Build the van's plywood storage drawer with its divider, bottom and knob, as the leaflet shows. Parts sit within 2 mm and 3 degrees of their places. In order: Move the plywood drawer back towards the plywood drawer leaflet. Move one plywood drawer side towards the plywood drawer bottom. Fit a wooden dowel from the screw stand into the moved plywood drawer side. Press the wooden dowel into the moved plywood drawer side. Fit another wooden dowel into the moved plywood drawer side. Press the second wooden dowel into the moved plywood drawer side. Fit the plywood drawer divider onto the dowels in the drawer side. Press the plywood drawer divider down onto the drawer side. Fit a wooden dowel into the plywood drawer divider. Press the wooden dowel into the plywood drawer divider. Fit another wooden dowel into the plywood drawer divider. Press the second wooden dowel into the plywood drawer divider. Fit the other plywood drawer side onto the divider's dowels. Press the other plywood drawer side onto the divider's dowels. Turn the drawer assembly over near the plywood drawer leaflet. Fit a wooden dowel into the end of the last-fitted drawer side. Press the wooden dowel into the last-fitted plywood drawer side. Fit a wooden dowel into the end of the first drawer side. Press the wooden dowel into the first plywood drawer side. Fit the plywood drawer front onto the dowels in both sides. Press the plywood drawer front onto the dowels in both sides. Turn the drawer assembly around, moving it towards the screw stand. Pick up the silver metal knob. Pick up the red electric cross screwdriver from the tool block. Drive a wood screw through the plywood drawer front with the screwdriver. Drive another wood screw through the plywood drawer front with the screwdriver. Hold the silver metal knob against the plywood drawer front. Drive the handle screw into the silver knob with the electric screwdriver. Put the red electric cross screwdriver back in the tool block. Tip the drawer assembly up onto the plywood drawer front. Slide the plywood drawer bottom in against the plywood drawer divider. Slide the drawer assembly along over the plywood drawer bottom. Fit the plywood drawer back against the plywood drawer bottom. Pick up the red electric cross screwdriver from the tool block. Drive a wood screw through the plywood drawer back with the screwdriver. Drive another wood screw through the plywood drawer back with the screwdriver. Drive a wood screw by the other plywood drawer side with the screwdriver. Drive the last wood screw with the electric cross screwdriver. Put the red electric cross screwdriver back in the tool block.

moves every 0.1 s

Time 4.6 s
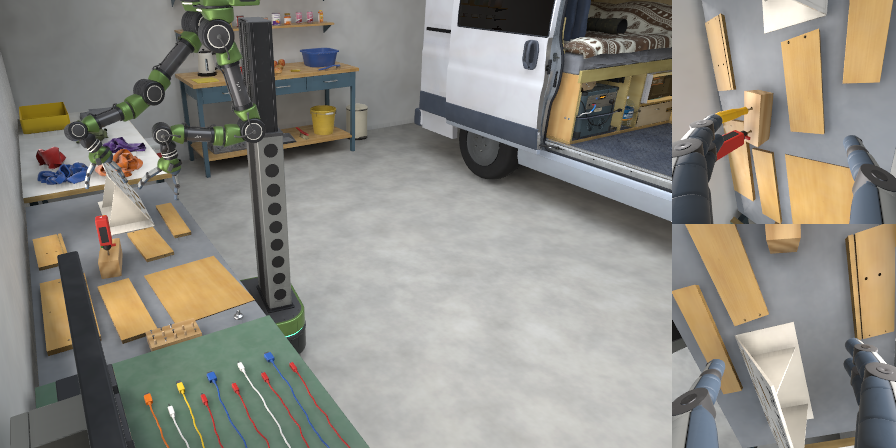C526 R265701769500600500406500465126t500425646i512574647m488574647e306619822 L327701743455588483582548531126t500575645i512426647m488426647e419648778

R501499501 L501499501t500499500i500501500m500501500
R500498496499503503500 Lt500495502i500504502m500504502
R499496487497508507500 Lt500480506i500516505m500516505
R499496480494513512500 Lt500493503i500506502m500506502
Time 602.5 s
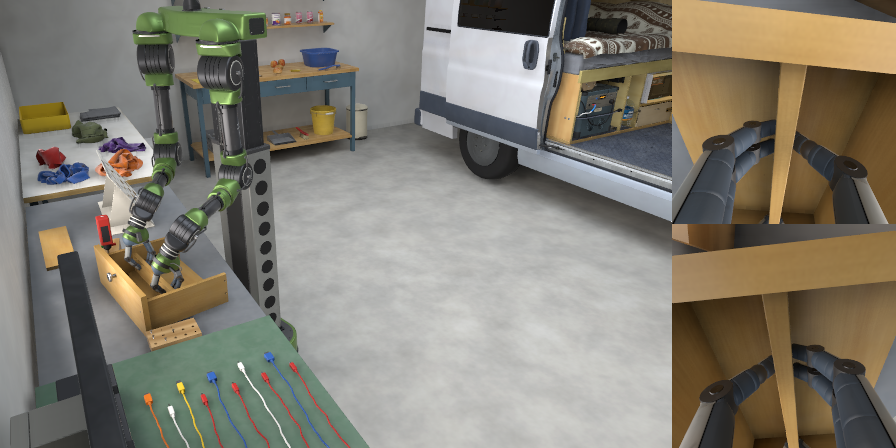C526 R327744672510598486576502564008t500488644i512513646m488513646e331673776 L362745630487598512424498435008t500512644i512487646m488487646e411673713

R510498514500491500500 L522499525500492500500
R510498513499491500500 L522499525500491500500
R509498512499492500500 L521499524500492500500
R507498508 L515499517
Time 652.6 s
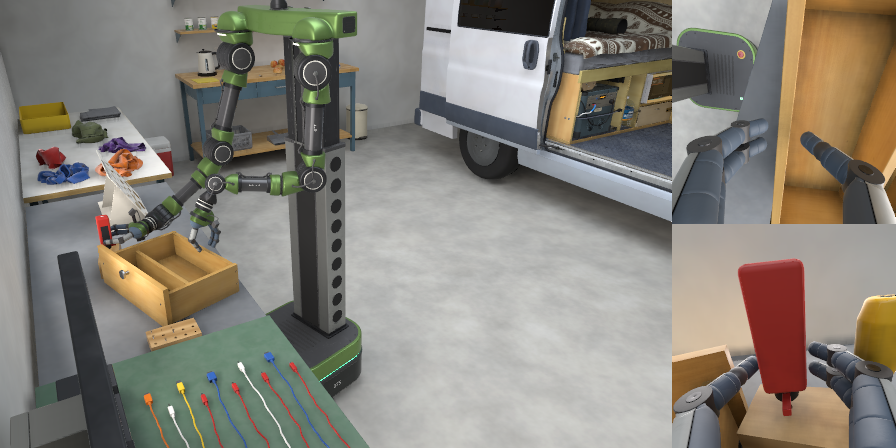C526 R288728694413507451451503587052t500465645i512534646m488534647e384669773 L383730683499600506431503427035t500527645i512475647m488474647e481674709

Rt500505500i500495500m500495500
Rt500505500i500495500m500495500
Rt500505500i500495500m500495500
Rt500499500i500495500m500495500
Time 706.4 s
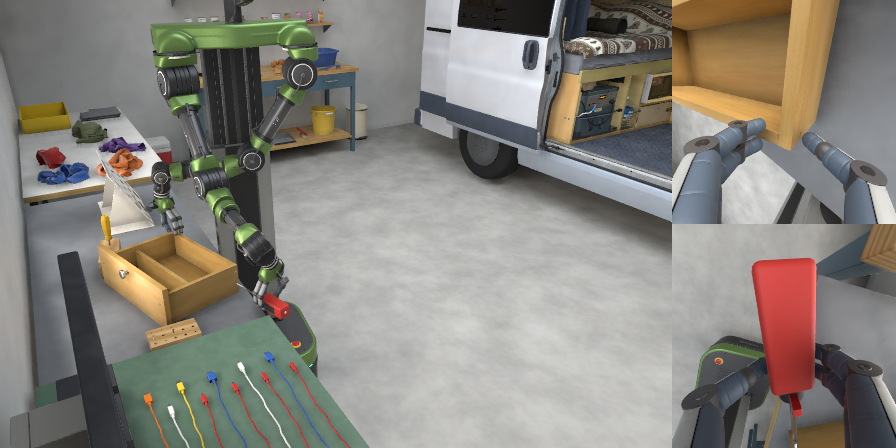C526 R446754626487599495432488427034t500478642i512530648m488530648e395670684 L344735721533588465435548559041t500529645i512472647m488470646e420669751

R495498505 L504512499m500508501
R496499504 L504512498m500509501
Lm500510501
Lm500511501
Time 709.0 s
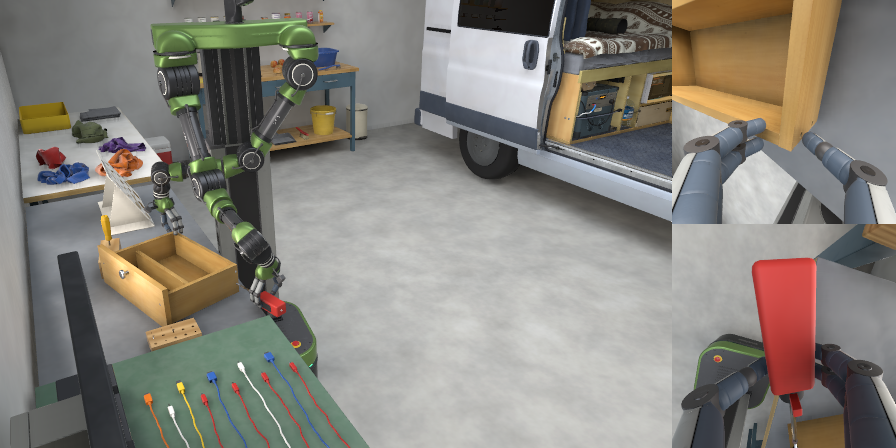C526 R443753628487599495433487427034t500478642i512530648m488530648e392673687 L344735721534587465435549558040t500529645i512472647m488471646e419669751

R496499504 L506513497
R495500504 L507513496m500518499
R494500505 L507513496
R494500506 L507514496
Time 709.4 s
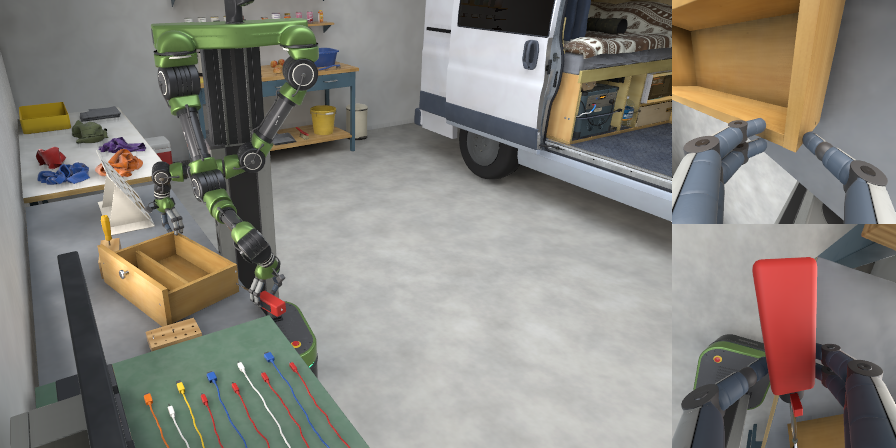C526 R443753629488599494433487427034t500479641i512530648m488530648e391674688 L345735720534587465435549558038t500529645i512472647m488475645e420669751

R493500507 L507514496m500514500
R492501508 L507515495m500513501
R491501508 L507515496m500511501
Rt500537479i500459481m500459481 L507515496502501501500m500510502
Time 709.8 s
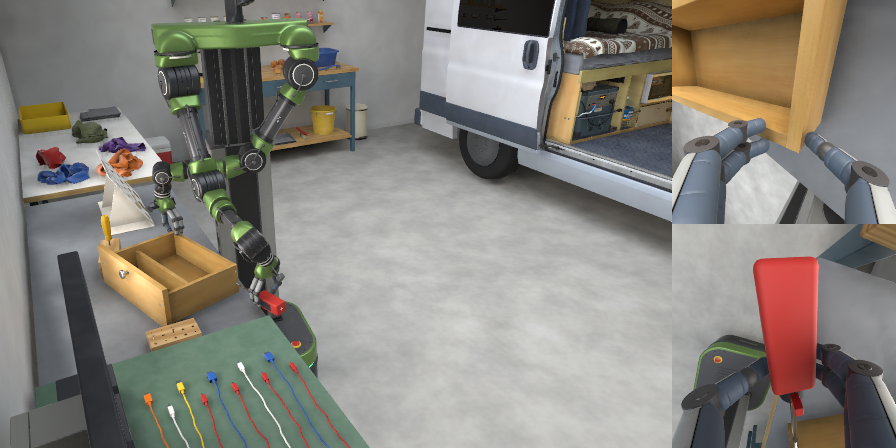C526 R443753629488599494433488427034t500479641i512530648m488530648e390674689 L345734719533588465435548559039t500531646i512472647m488477645e420670751

R491502508 Lt500497500m500508502
R491502508 Lm500506503
R491502508 Lt500496500m500505504
R491502508 Lm500504504
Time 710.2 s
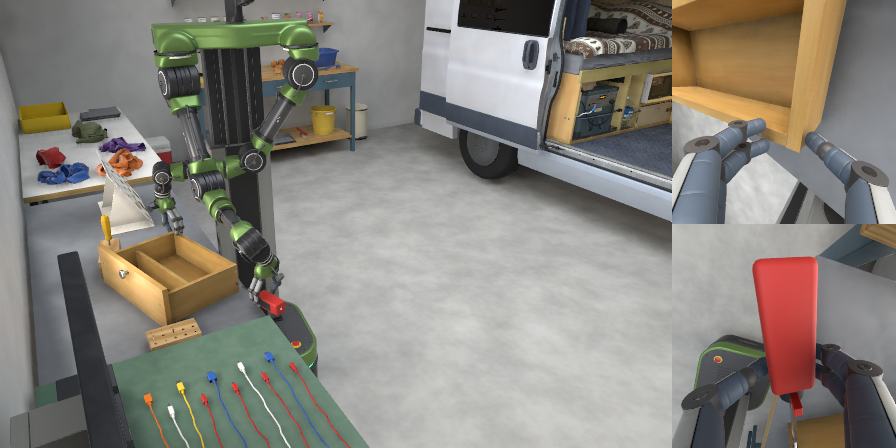C526 R442753629489599494433488427034t500479641i512530648m488530648e390674689 L345734719533588465435548559039t500531646i512472647m488478645e421670751

R491502508 Lt500495499m500502504
R491502508 Lm500501504
R491502508 Lt500495499m500500504
R491502509 Lt500495499m500499504
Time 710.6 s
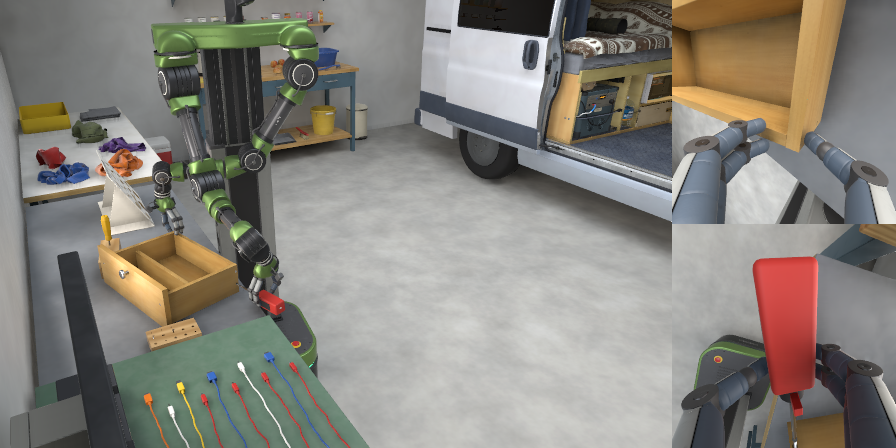C526 R442753629489599494433488427034t500479641i512530648m488530648e390675690 L345734719533588465435548559039t500530646i512472647m488477645e421670751

Lt500495499m500498505
R491503509 Lm500497505
Lt500495499m500496505
R490503508 Lt500495499m500495505
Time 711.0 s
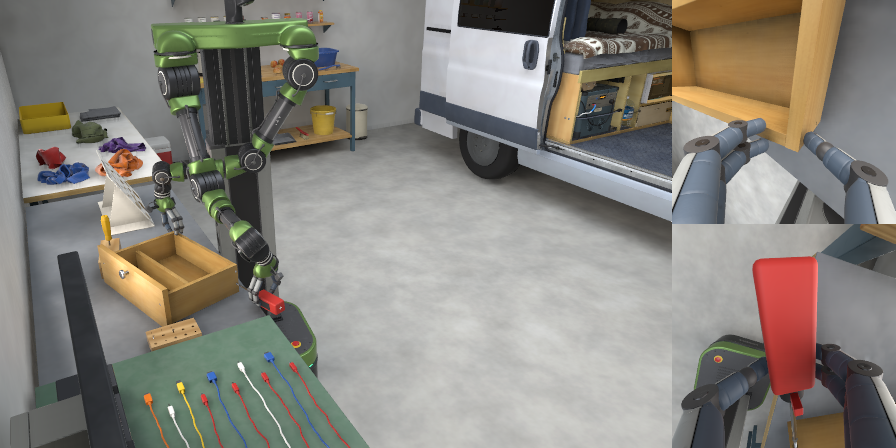C526 R442753630489599494433488427034t500479641i512530648m488530648e389675690 L345734720533588465435548559038t500530645i512472647m488477645e420670751

Lt500495499m500494505
R490503509 L507516495m500493505
Lm500492506
Lm500492506
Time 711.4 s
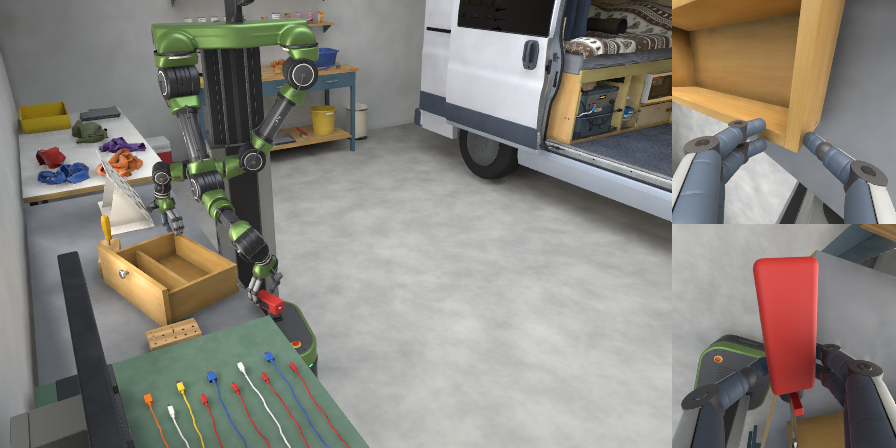C526 R441753630489599494432488427034t500479641i512530648m488530648e389675690 L345735720533588465435548559039t500529645i512472647m488473647e420670751

R491503509 Lt500495500m500493505
R491502509
R491502510 L508514496
Lm500504501
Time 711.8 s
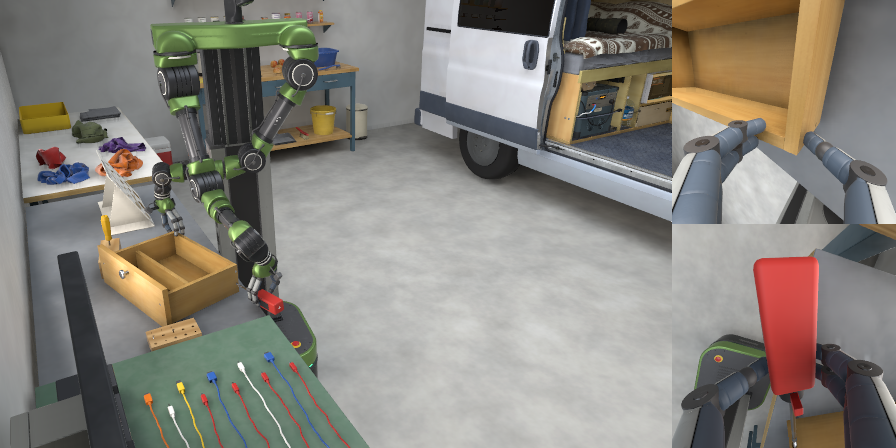C526 R441753630489599494432488427034t500479641i512530648m488530648e389675691 L345735719533588465435548559044t500529646i512472647m488464649e420670751

R491503510 Lm500506500
Lm500509500
R490503509 Lm500511499
Lt500494499m500513499
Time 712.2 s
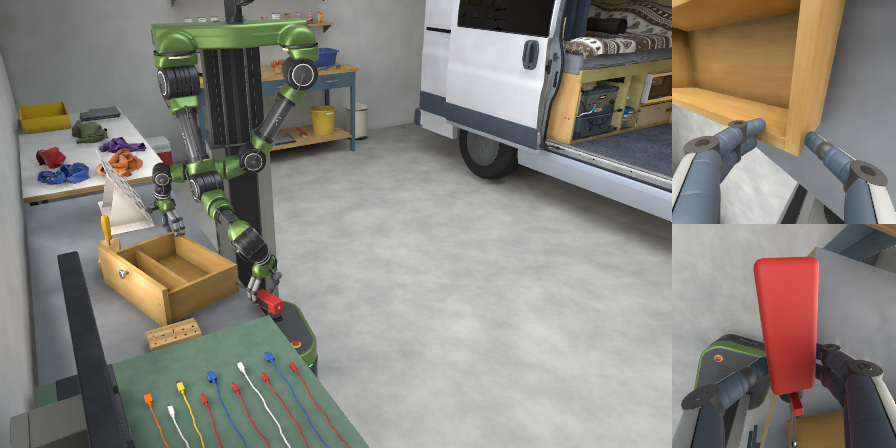C526 R441753630489599494432488427034t500479641i512530648m488530648e388676691 L345736719533588465435548559046t500531646i512472647m488463648e421670751

R491503510 Lm500514499
R491503510 Lt500493499m500516499
L507511497t500492498m500517498
Lt500491498m500519498
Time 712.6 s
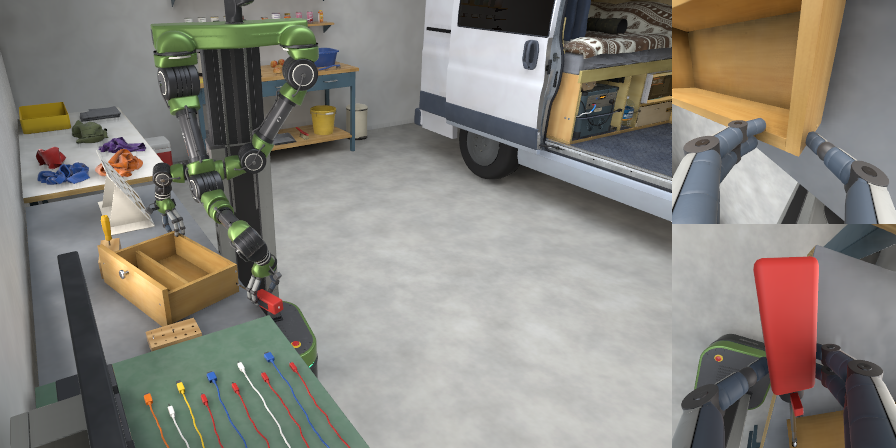C526 R441753630489599494432488427034t500479641i512530648m488530648e388676691 L345736719533588465435548560046t500531646i512472647m488464648e421670751

Lm500520497
Lt500490498m500522497
Lt500489498m500523496
Lm500524496
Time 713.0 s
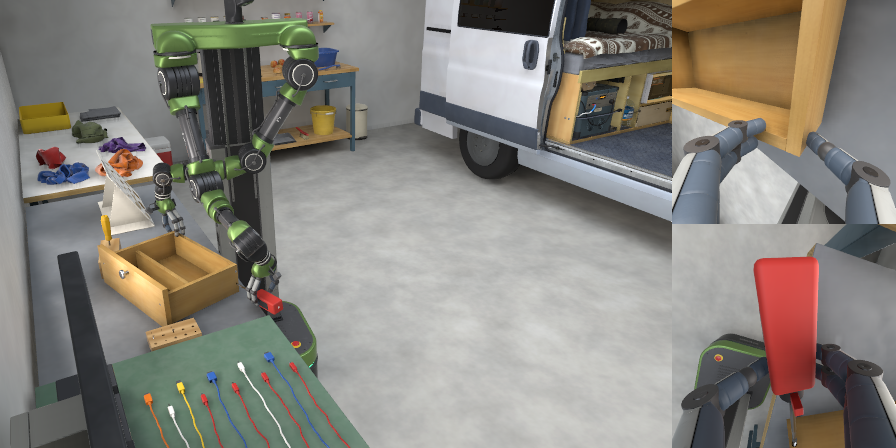C526 R440753631489599494432489427034t500479641i512530648m488530648e388676692 L346736719533588465435548560047t500532646i512472647m488464647e421670751

Lt500488498m500526495
Lm500527495
Lt500487498m500528494
Lm500530494
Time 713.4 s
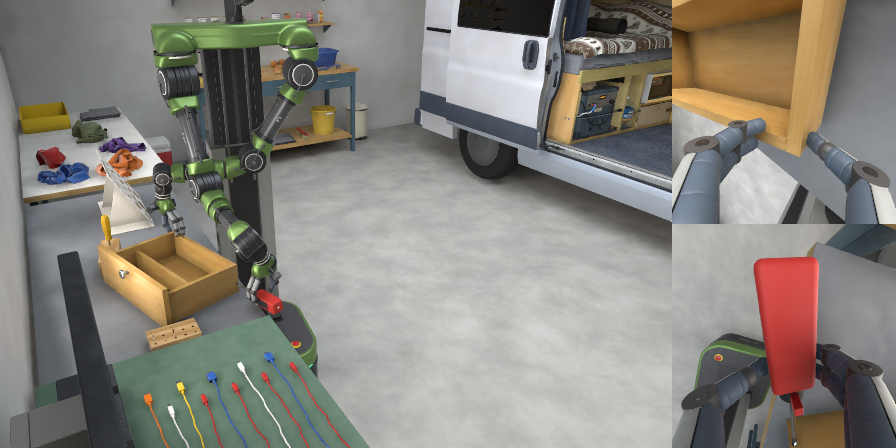C526 R440753631489599495432489427034t500479641i512530648m488530648e388676692 L346736719533588465435548560047t500532646i512472647m488464647e421670751

Lt500486498m500531493
Lt500485497m500532492
Lm500534492
Lt500484497m500535491
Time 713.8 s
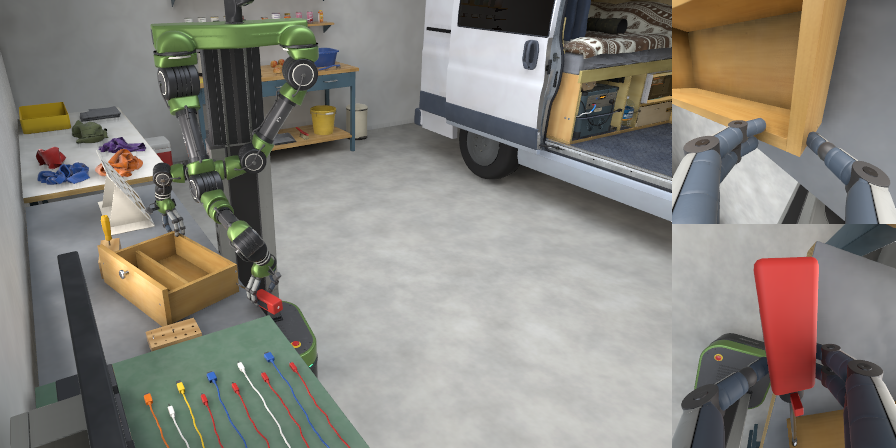C526 R440753631489599495432489427034t500479641i512530648m488530648e388676692 L346736719533588465436548560047t500532646i512472647m488464647e421670751

Lm500536490
Lt500483497m500537490
Lm500539489
Lt500482496m500540488
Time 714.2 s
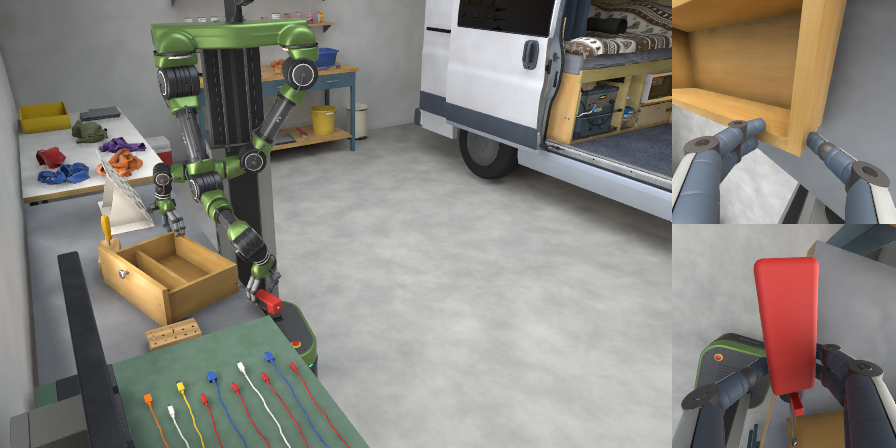C526 R440753631489599495432489427034t500479641i512530648m488530648e388676692 L346736719533588465436548560046t500532646i512472647m488465647e421670751

Lm500541487
Lt500481496m500542487
Lm500543486
Lt500480496
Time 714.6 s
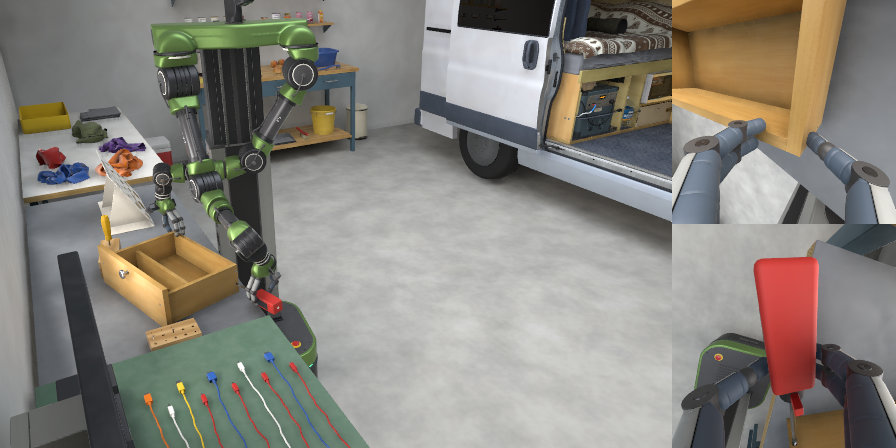C526 R440753631489599495432489427034t500479641i512530648m488530648e388676692 L346736719533588465436548560046t500532646i512472647m488465647e421670751

Lm500543485
R494502506 Lt500479495m500544485
R495503506 Lm500544484
Lt500478495
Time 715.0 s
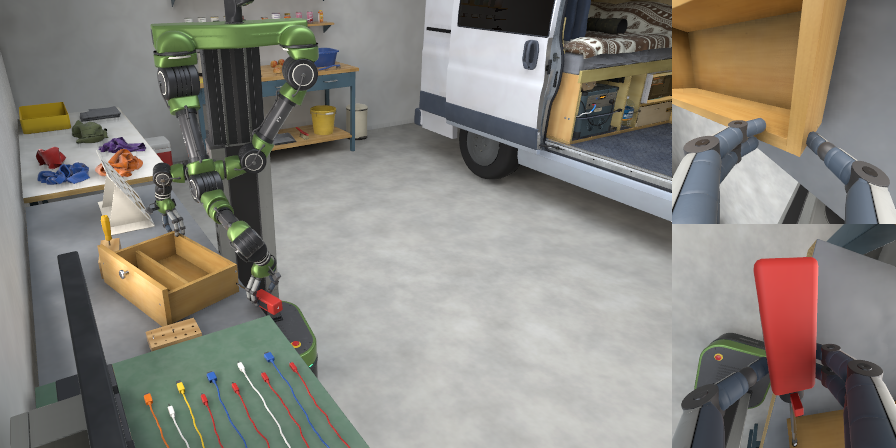C526 R440753631489599495432489427034t500479641i512530648m488530648e388676692 L346736719533588465436548560046t500532646i512472647m488465647e421670751

R494503506
Lt500477495m500544484
R493503507 Lt500477494m500544483
Lt500476494
Lm500544483
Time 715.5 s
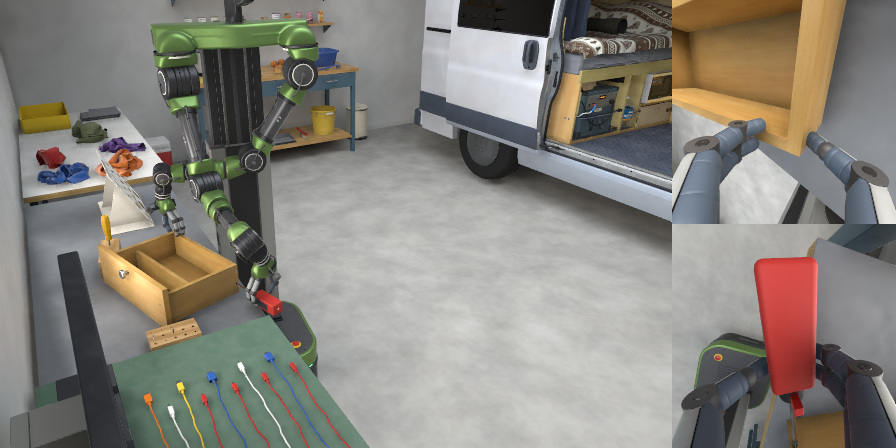C526 R440754631489599495432489427034t500479641i512530648m488530648e388676692 L346736719533588465436548560045t500532646i512472647m488466647e421670751

R493502508
L507512497t500475493
R492502508
R492502508 Lt500474493m500540486
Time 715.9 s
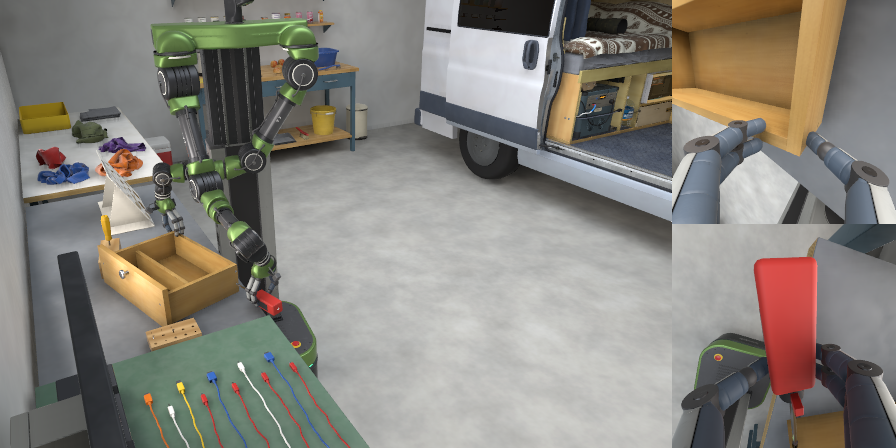C526 R440754631489599495432489427034t500479641i512530648m488530648e388676692 L346735719533588465436548560043t500532646i512472647m488470644e421670751

Lm500539487
R492502509 Lm500538488
Lt500473492
R491503509 Lm500538489
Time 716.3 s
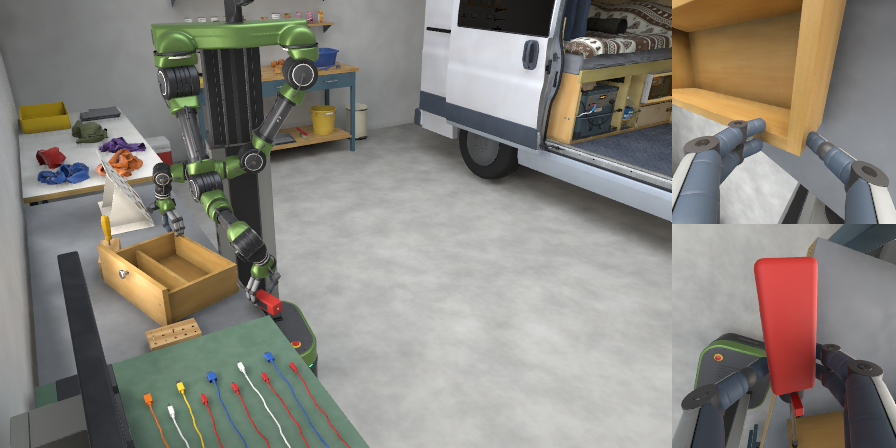C526 R440754631489599495432489427034t500479641i512530648m488530648e388676692 L346735719533588465436548560043t500532646i512472647m488470644e421670751

R491503509 Lt500472492m500537490
hold
R491503510 Lt500471491m500536490
Lm500536491
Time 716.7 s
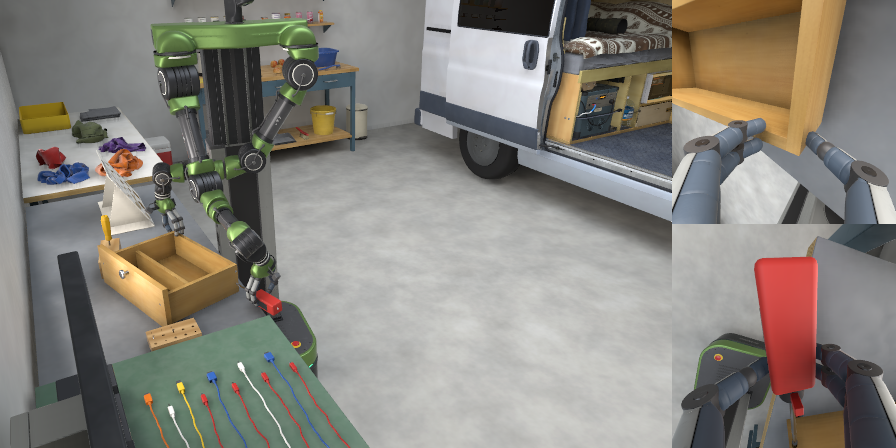C526 R440754631489599495432489427034t500479641i512530648m488530648e387676692 L345735719533588465436548560043t500531646i512472647m488470645e421670751

R490503510
L508513496
R490503510 Lm500535492
R490503511 Lt500471490
